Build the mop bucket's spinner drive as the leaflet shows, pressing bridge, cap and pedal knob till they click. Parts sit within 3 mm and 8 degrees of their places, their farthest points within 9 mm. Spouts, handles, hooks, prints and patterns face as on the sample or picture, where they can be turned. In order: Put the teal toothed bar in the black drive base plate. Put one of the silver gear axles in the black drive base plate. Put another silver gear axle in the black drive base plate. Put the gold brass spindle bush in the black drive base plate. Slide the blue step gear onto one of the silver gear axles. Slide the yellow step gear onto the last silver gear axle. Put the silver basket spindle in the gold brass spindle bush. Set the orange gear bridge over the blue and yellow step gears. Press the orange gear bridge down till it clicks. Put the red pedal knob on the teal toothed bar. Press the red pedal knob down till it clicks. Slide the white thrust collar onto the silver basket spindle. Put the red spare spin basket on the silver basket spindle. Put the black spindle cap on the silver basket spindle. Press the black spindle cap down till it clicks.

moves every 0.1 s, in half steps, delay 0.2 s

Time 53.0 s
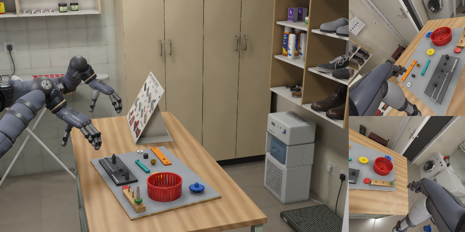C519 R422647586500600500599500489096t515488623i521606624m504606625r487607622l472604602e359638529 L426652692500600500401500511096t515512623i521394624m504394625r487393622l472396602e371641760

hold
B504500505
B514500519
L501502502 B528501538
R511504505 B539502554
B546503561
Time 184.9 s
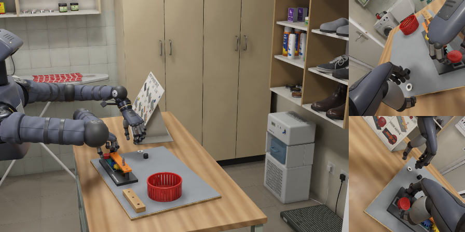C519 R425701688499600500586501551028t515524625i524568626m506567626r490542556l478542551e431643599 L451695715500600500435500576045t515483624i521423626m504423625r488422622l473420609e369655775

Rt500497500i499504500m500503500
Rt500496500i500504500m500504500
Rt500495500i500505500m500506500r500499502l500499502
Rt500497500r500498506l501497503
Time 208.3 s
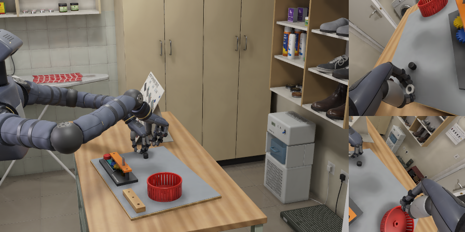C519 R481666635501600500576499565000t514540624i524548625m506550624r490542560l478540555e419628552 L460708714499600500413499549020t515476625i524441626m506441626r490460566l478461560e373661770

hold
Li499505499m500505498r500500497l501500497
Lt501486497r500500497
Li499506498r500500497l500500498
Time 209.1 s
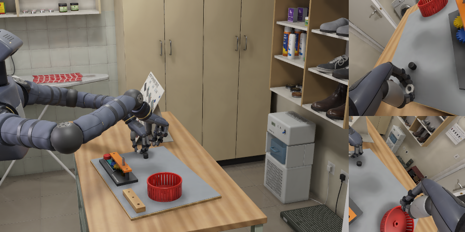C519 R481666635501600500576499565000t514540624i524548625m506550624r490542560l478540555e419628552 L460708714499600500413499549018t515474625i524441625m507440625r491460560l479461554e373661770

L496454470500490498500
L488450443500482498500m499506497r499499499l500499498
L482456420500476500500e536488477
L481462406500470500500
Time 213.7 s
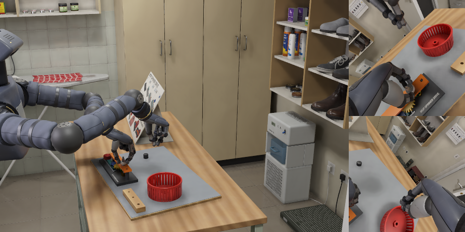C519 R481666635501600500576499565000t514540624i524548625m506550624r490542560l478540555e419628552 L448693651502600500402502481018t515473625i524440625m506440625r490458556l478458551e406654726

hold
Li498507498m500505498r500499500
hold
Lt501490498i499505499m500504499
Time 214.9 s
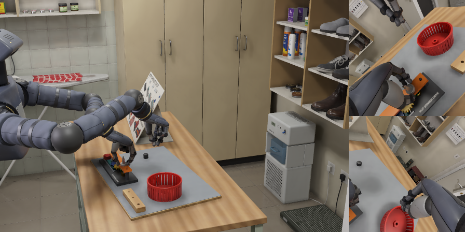C519 R481666635501600500576499565000t514540624i524548625m506550624r490542560l478540555e419628552 L448693651502600500402502481029t515478625i524434626m506434625r490459557l478459551e406655726

Ll501501503
Lr500500504l500500502
Lt500499500l500500502
Lr500500502
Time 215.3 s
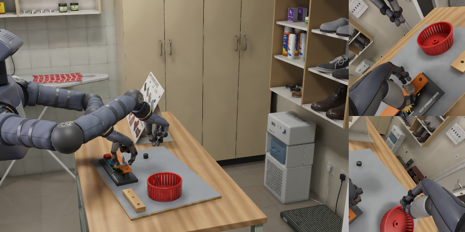C519 R481666635501600500576499565000t514540624i524548625m506550624r490542560l478540555e419628552 L448693651502600500402502481033t515478625i524430625m506430625r490460564l478460556e406655726

hold
Ll500500502
R500502498 L500496500
R502510494500498500500t500497500i502510503m500505501r500499501l501499501 L500484500
R507522485t500487500i502518502m501515501r500498503l501499503 L500466500
R514540473500496500500t500480500i502523502m501521501r500499505l500499504 L502446506500504500500e506466506
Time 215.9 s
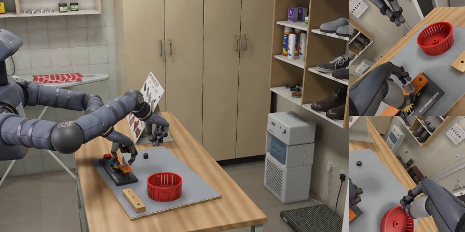C519 R481666634501600500576499565000t514540624i524548625m506550624r490542560l478540555e419628551 L448693651502600500402502481033t515477625i524430625m506430625r490460566l478461559e406654726

R519558461500492500500t500482500i500518499m500518500l500500504 L505432516500508500500
R521568456500490500500t500490500i499511499m499510500r500500502l500500502 L515438537500516500500
R522570454500492500500r500500501 L524458556500524500500
R521568457500492500500i499502499 L527484570500530502500
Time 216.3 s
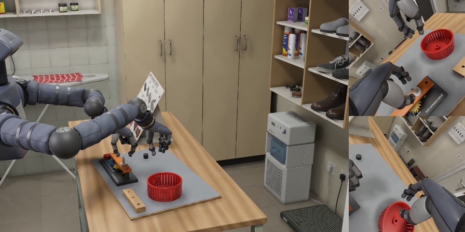C519 R485676628501600500573500569035t514521624i525571627m507571625r490540565l478539559e417634548 L449681653502600500401502486033t515477625i524430625m506430625r490460566l478461559e407647730

R519564461500492500500t501500500i499500499e491522489 L528506574500532502500
R512550473 L529518572500532500500
R505534486500498500500 L529520572500532500500
R502516496 L527520572500532500500
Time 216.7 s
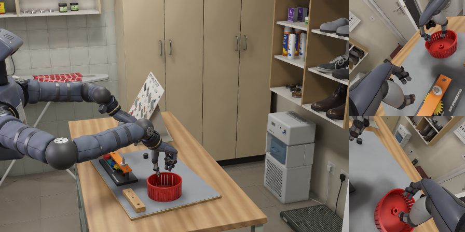C519 R489691619500600500568500573038t515520624i524573625m506573625r490540566l479539559e415639546 L455678668501600500400501508033t515477625i524430625m506430625r490460566l478461559e399647747

L525522568500530500500
L517526545500520500500
L508526521500510500500e489504513
L504516504
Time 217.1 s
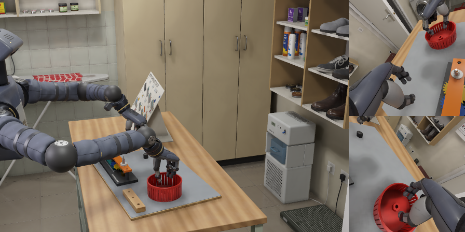C519 R490694618500600500568500573038t515520624i524573625m506573625r490540566l479539559e415640546 L461683683500600500405501530033t515477625i524430625m506430625r490460566l478461559e392650757

hold
L500500500
hold
hold
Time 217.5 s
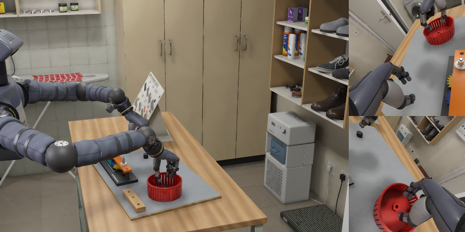C519 R490694618500600500568500573038t515520624i524573625m506573625r490540566l479539559e415640546 L462686684500600500406500533033t515477625i524430625m506430625r490460566l478461559e391650758

hold
R498510498
R498522500500502500500
R500530500
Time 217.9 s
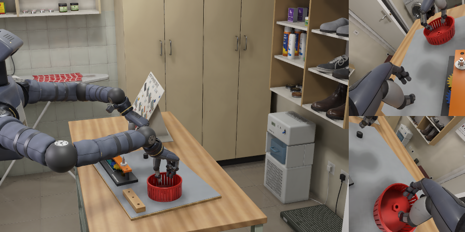C519 R490695618500600500568500573038t515520624i524573625m506573625r490540566l479539559e415641546 L462686684500600500406500533033t515477625i524430625m506430625r490460566l478461559e391650758

R500530500500502500500
R500532500
R500532500
R500528500
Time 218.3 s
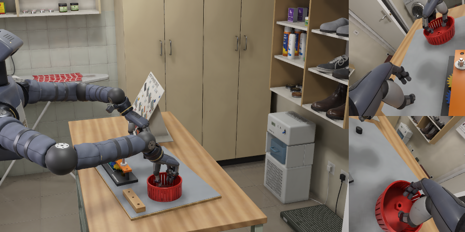C519 R489700618500600500569500572038t515520624i524573625m506573625r490540566l479539559e415644546 L462686684500600500405500533033t515477625i524430625m506430625r490460566l478461559e391650758

R498524500
R500514502
R500504500
hold
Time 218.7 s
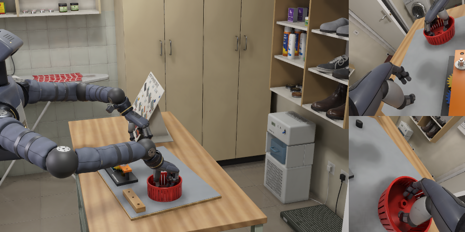C519 R489706618500600500569500572038t515520624i524573625m506573625r490540566l479539559e415646547 L462686684500600500405500533033t515477625i524430625m506430625r490460566l478461559e391650758

Rt500504500i500497500m500496500
Ri500496500m500495500
Rt500504500i500496500m500495500
Rt500504500i500496500m500495500
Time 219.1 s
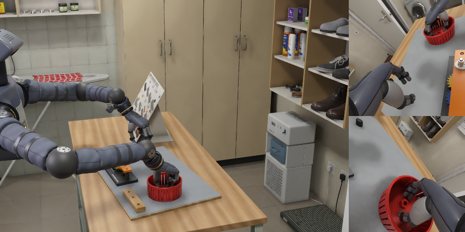C519 R489706618500600500569500572033t515523624i524571625m506570625r490540566l479539559e415646547 L462686684500600500405500533033t515477625i524430625m506430625r490460566l478461559e391650758

Ri500496500m500495500
Rt500503500i500496500m500495500
Rt500503500i500496500m500495500
Rt500504500i500496500m500495500
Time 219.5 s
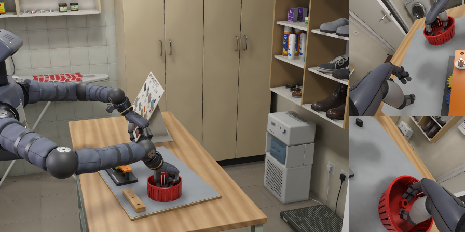C519 R489706618500600500569500572024t515526624i524566625m506564625r490540566l479539559e415646547 L462686684500600500405500533033t515477625i524430625m506430625r490460566l478461559e391650758

Rt500504500i500496500m500500499
Rt500499500i500495500m500501499
Rt500503500i500499500m500497499
Rt500509498i499497499m500493499r500500498l500500498
Rt501511497r500500497l501500497
